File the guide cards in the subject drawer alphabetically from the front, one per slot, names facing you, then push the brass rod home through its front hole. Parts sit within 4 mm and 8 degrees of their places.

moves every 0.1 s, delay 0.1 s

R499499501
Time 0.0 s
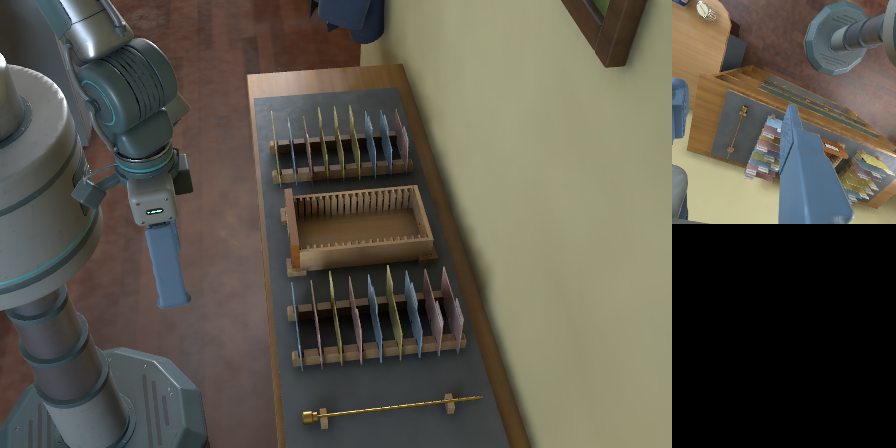C546 R452677408499600501473499596090e398547452

B501495500
B504483500
R499499499 B508467500
B512454501
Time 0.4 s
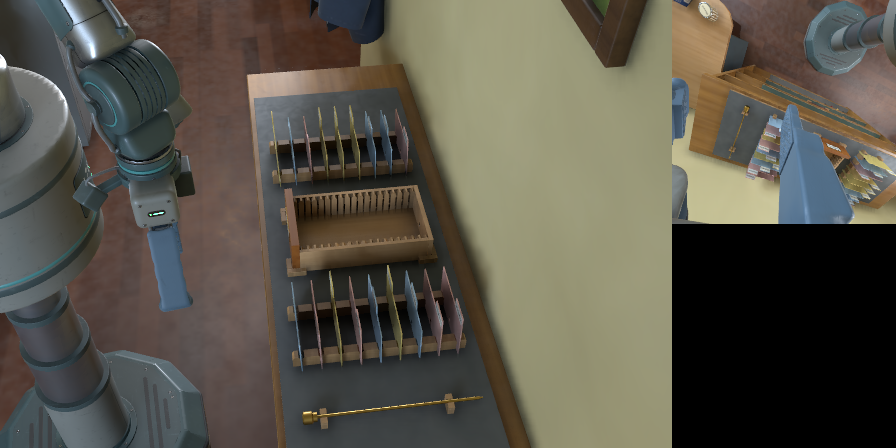C546 R455676403499600500473500596090e401548446

B514447501
B514447501
B512453500
B509465500
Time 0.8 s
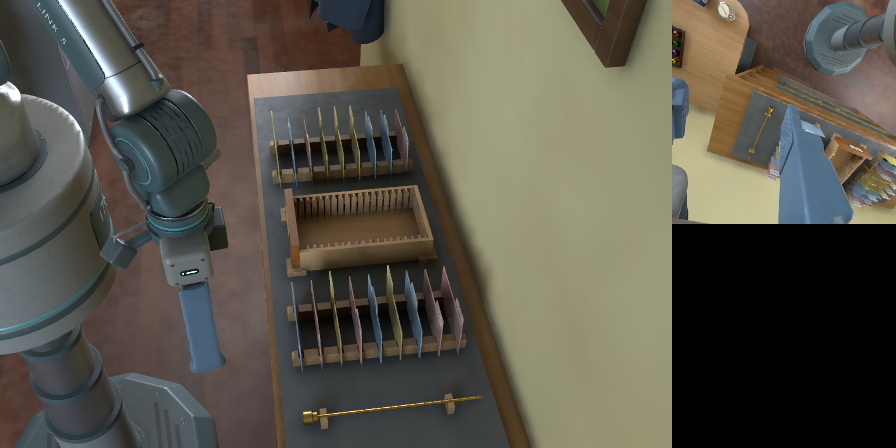C546 R467677383499600501473499596090e412548427

B505482500
hold
hold
hold
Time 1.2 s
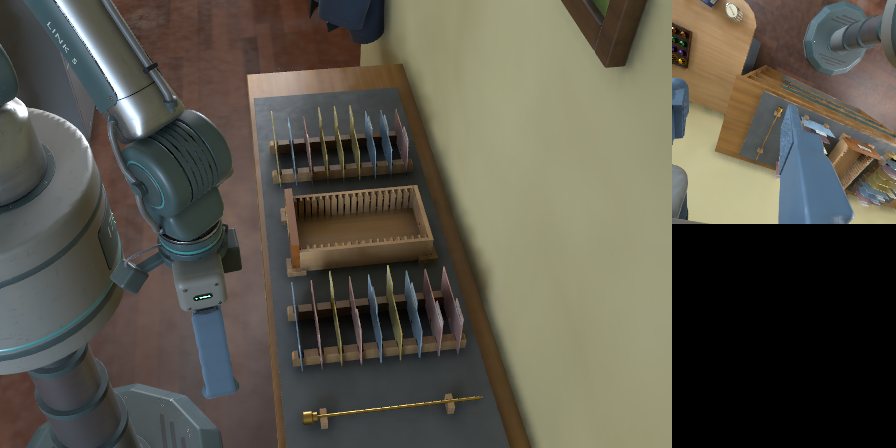C546 R469676381499600501473499596090e414547424

hold
hold
hold
hold
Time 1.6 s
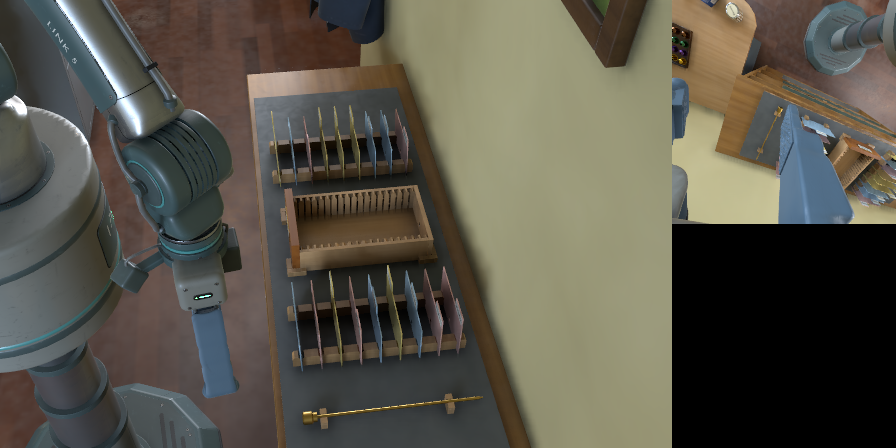C546 R469677380499600501473499596090e415548423

hold
R499501501
R499505500e502507499
R499511500e501514499
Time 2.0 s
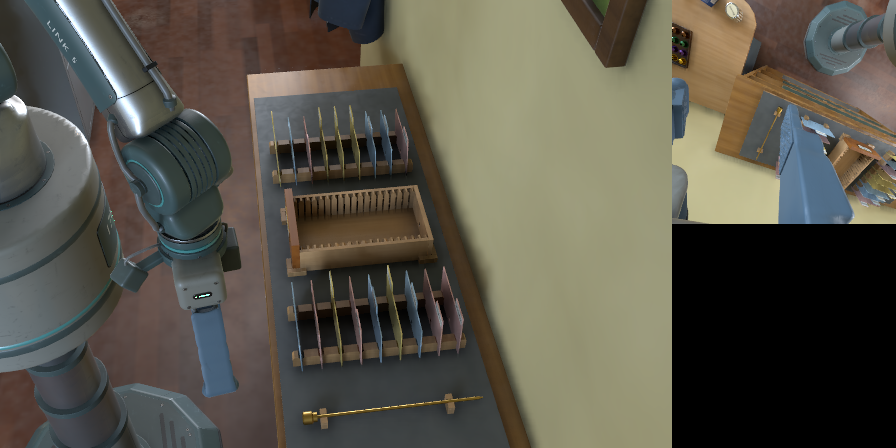C546 R469678380499600501473499596090e415548423

R498517501e500520500
R498521501e501523499
R498526501e503525497
R499526501e503524497
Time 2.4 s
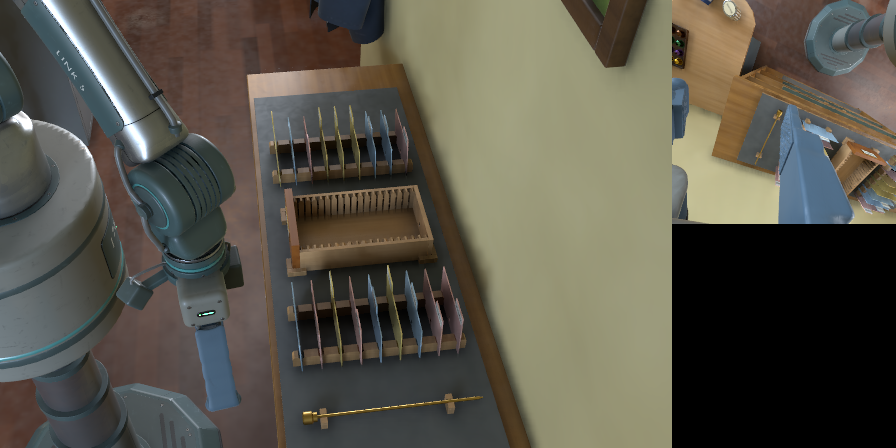C546 R469689380499600501473499596090e415557423

R499523501e502523498
R499520501e501522499
R498520501e501522499
R498519501e500522500
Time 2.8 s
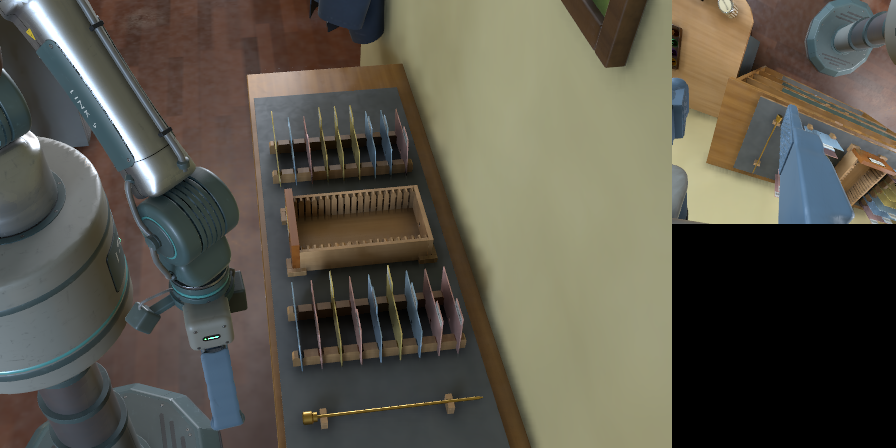C546 R469697380499600501473499596090e416566423

R499519501e500522500
R499520501e501522499
R499519501e501522499
R498519500e501522499
